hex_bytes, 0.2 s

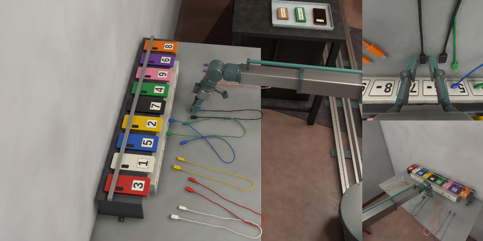R 63 1407 1327, -34 94 1, -2 0 -100, 25. Base. Camera 1434, 0 75 66, 100 0 0

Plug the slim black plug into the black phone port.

80B80181E800800800BD3800800800
